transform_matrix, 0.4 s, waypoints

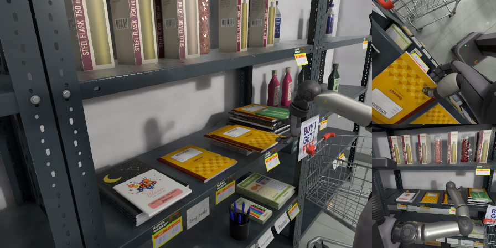R 477 -375 94, 85 -1 -52, -52 1 -85, 27, tips 13 20 104, 18 59 105, 3 59 105, -11 60 102. Base. Camera 57 502 459, 68 -65 -32, -70 -71 -5
matrix: -0.016 -0.521 0.853 0.477 -1.000 0.013 -0.011 -0.375 -0.005 -0.853 -0.521 0.094; gripper: 0.027; thumb: 0.013 0.020 0.104; index: 0.018 0.059 0.105; middle: 0.003 0.059 0.105; ring: -0.011 0.060 0.102
base: 0.000 0.000 0.000

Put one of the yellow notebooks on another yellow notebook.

matrix: -0.023 -0.523 0.852 0.477 -1.000 0.011 -0.020 -0.409 0.001 -0.852 -0.523 0.086; thumb: 0.013 0.020 0.105; ring: -0.011 0.060 0.103
